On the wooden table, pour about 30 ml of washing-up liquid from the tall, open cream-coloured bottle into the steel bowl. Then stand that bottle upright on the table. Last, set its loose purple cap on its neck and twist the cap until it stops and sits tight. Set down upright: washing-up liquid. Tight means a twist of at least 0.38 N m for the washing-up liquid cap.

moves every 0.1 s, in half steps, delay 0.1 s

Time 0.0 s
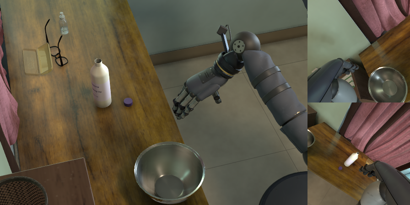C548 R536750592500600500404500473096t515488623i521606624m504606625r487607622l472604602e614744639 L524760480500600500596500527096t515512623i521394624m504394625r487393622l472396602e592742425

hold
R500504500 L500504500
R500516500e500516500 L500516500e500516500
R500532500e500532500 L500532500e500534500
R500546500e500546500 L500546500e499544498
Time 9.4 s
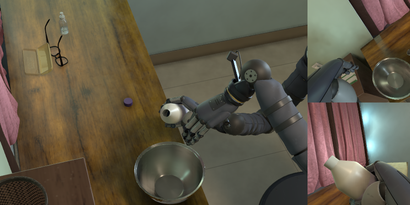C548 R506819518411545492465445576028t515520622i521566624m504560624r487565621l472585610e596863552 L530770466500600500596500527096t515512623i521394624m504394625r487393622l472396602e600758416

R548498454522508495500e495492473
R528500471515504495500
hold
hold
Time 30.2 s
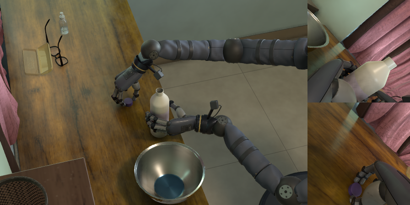C548 R470854569500600500410500457029t515524625i524567626m506571625r490540566l478539560e567819598 L497830538430500572572500570071t515496624i521411625m504409625r488409622l473408608e598838460

Rt502515495i499493497m500496497r500501498l501501498 Lt500495500i500505500m500505500r500505500l500505500
Rt503529489i498485495m500490494r500500497 Lt500495500i500505500m500505500r500505500l500499500
Rt504536484i498482493m499486493l501500497 Lt500495500i500505500m500505500r500505500
Rt504530488i498483494m499488495r500500497l501500497 Lt500496500i500505500m500505500r500505500
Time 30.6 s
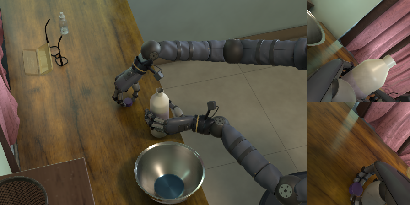C548 R470854569500600500410500457024t515527624i524566625m506567624r490540564l479540558e567820598 L496830539432500574574500568057t515489624i521418625m504416625r488416622l472411609e598837461

Rt504532488i497481494m499485495r500500497 Lt500496500i500505500m500505500r500505500
Rt503523492i497485495m500489496r500500497l500500498 Lt500496500i500505500m500505500r500505500
Rt504526491i496484495m501488496r500500497l500500498 Lt500496500i500501500m500505500r500505500
Rt505530488i496482494m500486495l500500498 Lt500501500m500505500r499500500
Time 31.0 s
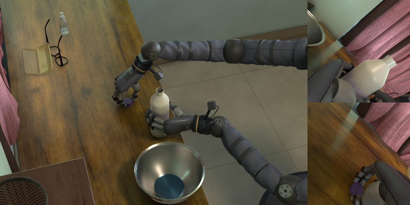C548 R470854569500600500410500457023t514528624i525565625m505567624r491540561l479539555e567820598 L496830539432500574574500568049t515486624i521422625m504421625r488421622l472410609e598837461

Rt505534486i496480493m500485494r500500497l500501498 Li500499500m500505500r500499500
Rm500484494r500501497l500501498 Lm500502500
Lt500488499i500506499r500501500
Rl500501499 Lt502473495i500514498m500505498r500503500l500501500
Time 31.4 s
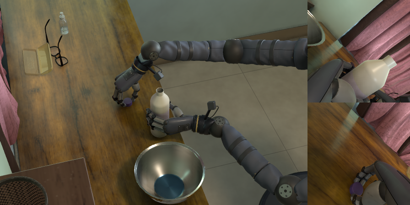C548 R470854569500600500410500457023t515528624i523566625m506567624r491540557l479540552e567820598 L496830539432500574574500568048t515487624i521422625m504425626r488421622l473410609e598837461

Rr499501499l500501499 Lt503461489i500520496m500509497r500505499
Li499520496m500510497r500506499
Lt502464488i499521495m500511497l500501500
Rr500502499 Lt502464489m500511497
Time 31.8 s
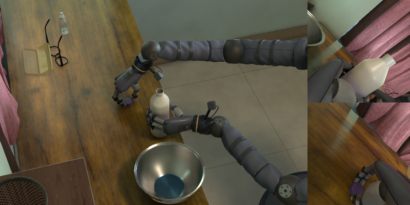C548 R470854569500600500410500457023t514528624i523566625m506567625r490541556l478541551e567820598 L496830539432500574574500568041t516481624i521424625m504426625r487422621l473411609e598837461

Lr501505499
hold
hold
R500484500
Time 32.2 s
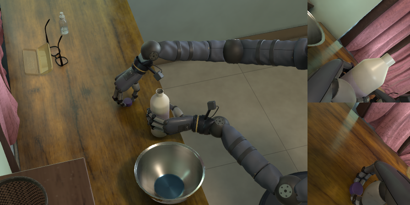C548 R470854569500600500410500457023t514528624i523566625m506567625r490543556l478541551e567820598 L496830539432500574574501568041t517481624i520425625m504427625r488423621l472412609e597837461

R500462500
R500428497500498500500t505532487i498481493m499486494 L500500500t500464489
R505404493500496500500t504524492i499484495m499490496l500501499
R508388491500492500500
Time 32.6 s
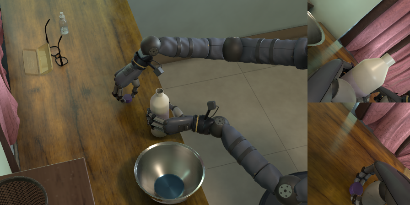C548 R470847569500600500410500456023t514528624i523565625m506567625r490543556l478541551e565817598 L496830539432500574574501568041t517481624i521425625m504427625r488423621l472412609e597837461

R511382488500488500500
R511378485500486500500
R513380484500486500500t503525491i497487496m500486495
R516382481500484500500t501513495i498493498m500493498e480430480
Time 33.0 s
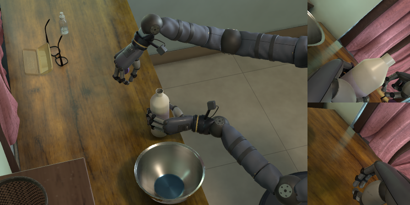C548 R472821566500600500414500449000t517544619i523553622m505559622r490543556l478542550e562806596 L496830539432500574574501568041t517482624i521425625m504427625r488423621l472412609e597837461

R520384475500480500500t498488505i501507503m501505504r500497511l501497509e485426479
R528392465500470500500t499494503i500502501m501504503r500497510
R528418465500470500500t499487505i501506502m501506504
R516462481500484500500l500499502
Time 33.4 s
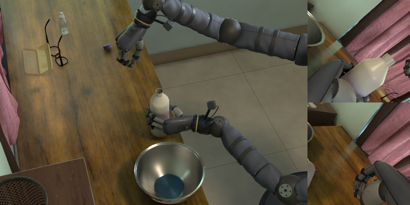C548 R477796561500600500423500436003t516540622i523557624m506559623r490540563l479539557e558790591 L496830539432500574574500568041t517481624i520425625m504427625r488423621l472412609e598837461

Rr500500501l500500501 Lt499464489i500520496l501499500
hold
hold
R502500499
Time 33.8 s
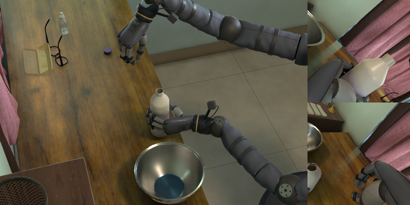C548 R479792559500600500428500431013t515533624i523561625m507561625r490540566l479539559e558788590 L496830539432500574574500568041t516481624i521425625m504427625r488423621l473411609e598837461

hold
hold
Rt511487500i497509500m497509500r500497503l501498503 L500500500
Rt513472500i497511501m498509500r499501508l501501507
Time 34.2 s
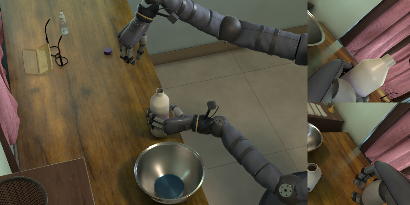C548 R479792559500600500428500431013t515533624i523561625m507561625r490540566l479539560e558788590 L496830539432500574574500568041t516481624i521425625m504427625r488423621l473411609e598837461

Rt511469501i497516502m498514503r499502508l499501507
Rt511471498i499516501m500516503r498502509l498501507
Rt511475495i500516500m500516503r499503509l498502507
Rt512476492i501516499m500516501r499504509l499503507
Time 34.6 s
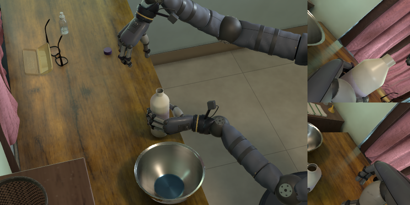C548 R479792559500600500428500431060t529501625i520577627m504575627r489541575l478539567e558788590 L496830539432500574574500568041t515481624i521425625m504427625r488423621l473411609e598837461

Rt511480491i501516498m500516500r500505509l499504507
Rt511483490i501514498m500517500r500505508l499504507
Rt513488489i500511498m500517498r500506508l500505507
Rt512492491i500507499m500515497r500507508l500506507
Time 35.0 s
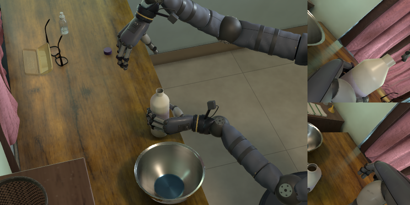C548 R479792559500600500428500431096t544476616i521597625m504596628r488545586l476543576e558788590 L496830539432500574574500568041t515481624i521425625m504427625r488423621l473411609e598837461

Rt513496492i500505499m500512496r500507508l500506506
Rt511499495i500505499m500509497r500508507l500507506
R500500503t513501494i500505499r500509507l500507506
R496510514500506503500t513501493i500505499r500509506l500508505
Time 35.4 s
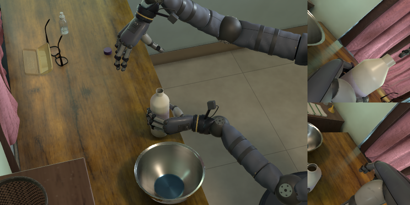C548 R479792559500600500428500431096t560469606i521605624m504613625r488554596l476550584e558788590 L496830539432500574574500568041t515481624i521425625m504427625r488423621l473411609e598837461

R491522529498516504500t513499491i501505498r500510506l500508505
R485538553497526508500t514501491r500511505l500509504
R480550572496534511500t513502491r500511505l500507504 Lt500465489r500505500l499500500
R478560585495542512500t513501489r500511504l500505503
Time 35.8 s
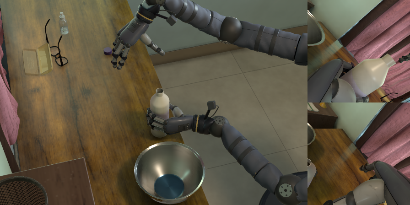C548 R476796565496600499421496439096t577474599i522610623m504615624r488566604l476560591e560793595 L496830539432500574574500568041t515481624i521425625m504427625r488423621l473411609e598837461

R473566592496546514500t512499486r500509504l500504503
R472568593496546514500t512500487r500507503l500503503
R473566592495546515500t510501488r500505503l500503503
R473566592495546515500t508501490r500504503l500503503
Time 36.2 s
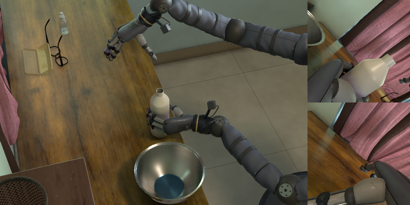C548 R470810584486599498406486468096t593478586i522610623m504615624r488578609l476566595e567804607 L496830539432500574574500568041t515481624i521425625m504427625r488423622l472410609e598837461

R473568592496546514500t509500485i500503499r500504503l500503503
R473568592496546514500t509503485r500504503l500503502
R473568592496546514500t509503486r499504503l500504502
R473568592496548514500t506504489r499504502l500504502
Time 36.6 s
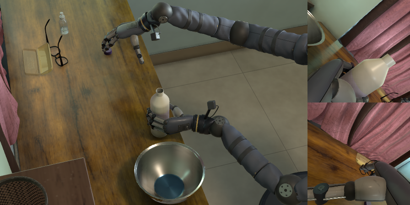C548 R463826607474597502404474507096t607483569i522613621m504615624r488584614l476571599e574813613 L496830539432500574574500568041t515481624i521425625m504427625r488423622l472410609e598837461

R472568590496546514500t505502491r500504502e502518493
R472564582496542514500t505501488r500504502l500503502e491514484
R476556573498540513500t504501491r500504502l499503502e486512475
R483542554498530510500t504502487r500504502l499503502
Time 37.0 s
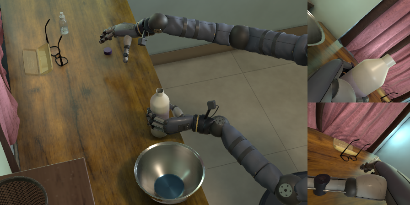C548 R457839624467594507413467536096t614490560i522613621m504615624r488589616l476575601e574815611 L496830539432500574574500568041t515481624i521425625m504427625r488423622l472410609e598837461

R487528534500520506500t504502484r500504502l501504501
R493514516t504502485r500505501l502505501
R497504503501502502500t503504489r500505501l502505501
R500498500t502504488r500505501l502504501
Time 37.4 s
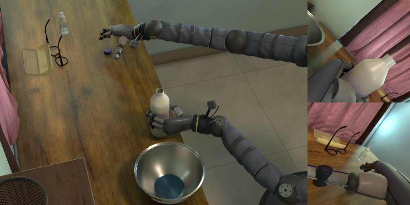C548 R454846633464593511421463550096t619496544i522613621m504615624r488594618l472580604e571816607 L496830539432500574574500568041t515481624i521425625m504427625r488423622l472410609e598837461

Rt501502489r500504501l502504501
R500502500r500504501l502505500
R497512500503502497500r500505501l502505500
R496526501509504495500r500505500l502505500
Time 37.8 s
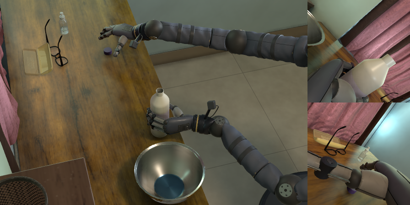C548 R454846633463592512421463549096t622501532i522613621m504615624r488600620l472586605e571816607 L496830539432500574574500568041t515481624i521425625m504427625r488423622l472410609e598837461

R493536501510504494500r500505500l502505500
R493540504512504492500r499505500l501505500
R494538502510504494500r499505500l501505499
R496532501507504496500r500505500l501505499
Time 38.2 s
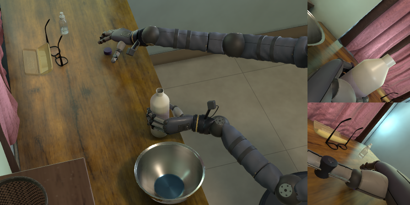C548 R453853634468593519421463549096t622501532i522613621m504615624r487607620l472592605e568816602 L496830539432500574574500568041t515481624i521425625m504427625r488423622l472410609e598837461

R498526501r500505499l501506499
R500520500l501505499
R500516500500502500500l500506498
R500514497l499508496
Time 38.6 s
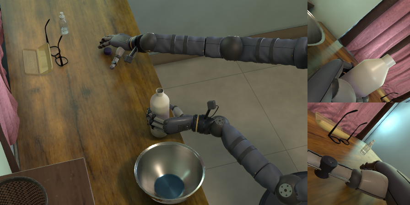C548 R453859635470593523421462549096t622501532i522613621m504615624r487613619l471600604e565816598 L496830539432500574574500568041t515481624i521425625m504427625r488423622l472410609e598837461

R503508495l499507496
R509504492
R516500489500504500500
R521500485500506500500
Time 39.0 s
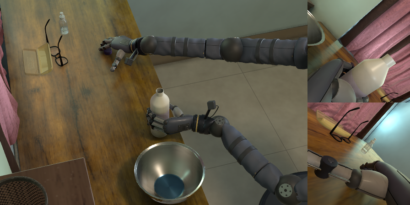C548 R453861634470593523422462550096t622501532i522613621m504615624r487614619l470607600e566818598 L496830539432500574574500568041t515481624i521425625m504427625r488423622l472410609e598837461

R525498474500510500500
R528498468500512500500
R528500465500512500500 Lt501465489m501510497r500506499
R530500467500514497500
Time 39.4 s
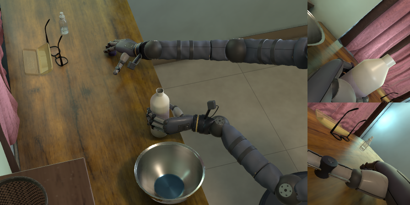C548 R459861629471592525426462555096t622501532i522613621m504615624r487614619l470608600e572824603 L496830539432500574574500568041t515481624i521425625m504427625r488423622l472410609e598837461

R528500465500514497500
R526500462500512500500e510510505
R524500461500512500500
R524500464499512498500
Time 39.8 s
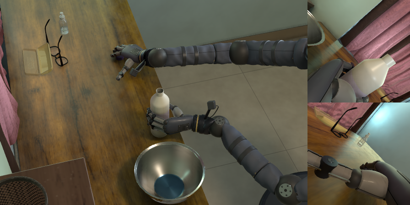C548 R465861621474592528431462562096t622501532i522613621m504615624r487614619l470608600e575827605 L496830539432500574574500568040t515481624i521425625m505427625r487423622l472410609e598837461

R522502461499512498500
R520500462502512499500
R517498467502510499500
R513500473499508498500
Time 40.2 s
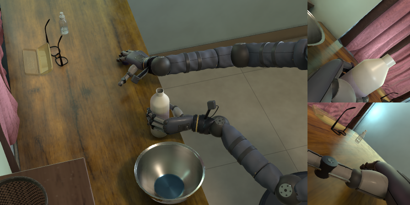C548 R470861613477592530437462568096t622501532i522613621m504615624r487614619l470608600e575830603 L496830539432500574574500568040t515481624i521425625m505427625r487423622l472410609e598837461

R512500477499506498500
R508498482500504500500
R502486490500502500500
R497472500
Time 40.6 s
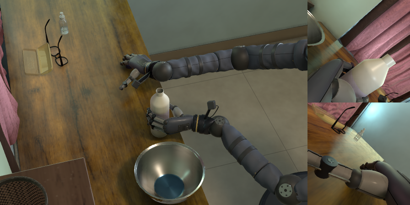C548 R473860608479593531441462571096t622501532i522613621m504615624r487614619l470608600e575831601 L496830539432500574574500568040t515481624i521425625m505427625r487423622l472410609e598837461

R495460507497494497500
R493456511495484491500
R490462513491472487500
R490468516489464484500
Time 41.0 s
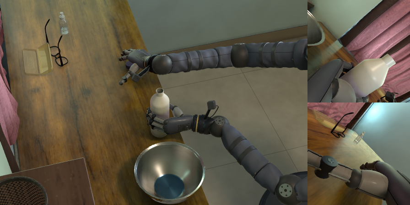C548 R472853609480594528436466569096t622501532i522613621m504615624r487614619l470608600e574828603 L496830539432500574574500568040t515481624i521425625m505427625r487423622l472410609e598837461

R490470516486460483500e507466533
R490472516486458483500
R489472515486458483500
R489472515486458483500
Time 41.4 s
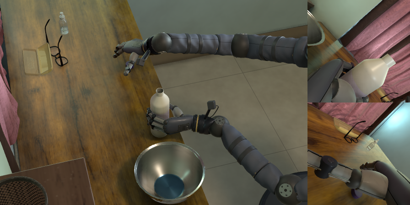C548 R470846612488598513413483546096t622501532i522613621m504615624r487614619l470608600e574820610 L496830539432500574574500568040t515481624i521425625m505427625r487423622l472410609e598837461

R490474513489462484500
R492478512490466485500
R492484507491474489500
R495488504495484494500
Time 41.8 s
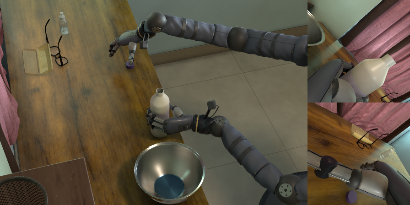C548 R468842614497600503403496524096t622501532i522613621m504615624r487614619l470608600e571814608 L496830539432500574574500568040t515481624i521425625m505427625r487423622l472410609e598837461

R498494504497492497500
hold
hold
hold
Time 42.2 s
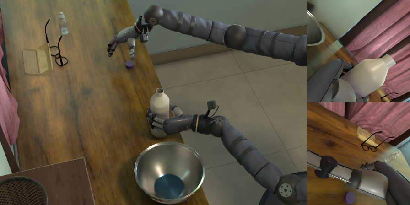C548 R468840615500600499401500516096t622501532i522613621m504615624r487614619l470608600e569811607 L496830539432500574574500568040t515481624i521425625m505427625r487423622l472410609e598837461

Rt490489532i502493503m502491501r501452497l504464508
Rt470482560r503426467l508436491
Rt442482575r503435446l508436462 Lt502465489i500519496
Rt414494562i500498501l505464455
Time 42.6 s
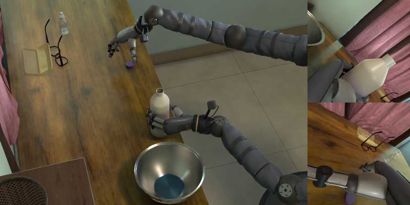C548 R468840615500600500401500516096t613491560i524608623m506608625r488568616l473574608e569811607 L496830539432500574574500568040t515481624i521425625m505427625r487423622l472410609e598837461

Rt424503535r501497476
Rr500501494l504501491
Rl502501496
Rt491503501r500500499l501501497
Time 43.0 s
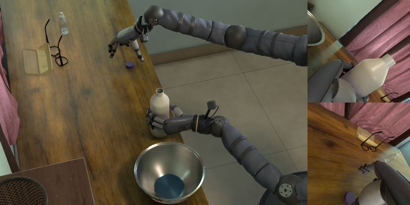C548 R468840615500600500401500516096t521486622i524606624m506606625r490540567l478538563e569811607 L496830539432500574574500568040t516481624i521425625m505427625r487423622l473410609e598837461

hold
R500504500t496511501i500492501m500491500
R503510503t499513501i500488501m500487500
R505516506i500488500m500488500
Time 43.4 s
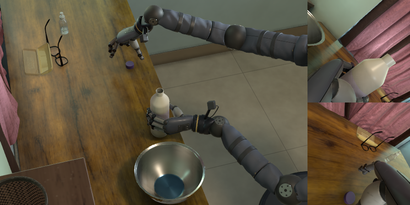C548 R468841615500600500401500516093t515493624i524601626m506602625r490540566l478539560e569811607 L496830539432500574574500568040t516481624i521425625m505427625r487423622l473410609e598837461

R506518510t500512500i500494499m500488500
R506520510t500513500i500492499m500488500
R505520509t500513500i500488500m500488500
R505520506t500512500i500488500m500488500
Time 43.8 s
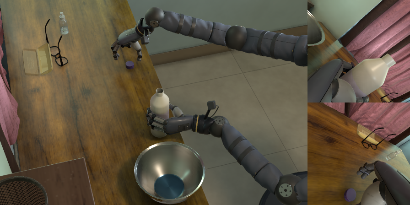C548 R469844617500600500401500516068t515506624i524591625m506588625r490540566l478539560e570813608 L496830539432500574574500568040t516481624i521425625m505427625r487423622l473410609e598837461

R505520506t500511500i500488500m500488500
R504518505t500509500i500488500m500488500
R503518503t500509500i500488500m500488500 Lt501465490r500506498l500499500
R501514502t500509500i500488500m500488500
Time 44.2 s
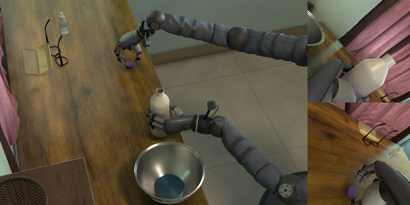C548 R470849619500600500401500516039t515520624i524575626m506573625r490540566l478539560e572815609 L496830539432500574574500568040t516481624i521425625m505427625r487423622l473410609e598837461

R500512500t500509500i500490500m500495500
R500512500t500505500i500494500m500495500
R500514500t500504500i500496500 Lt502465489l500503501
R502518499t500500499i500499500m500500501
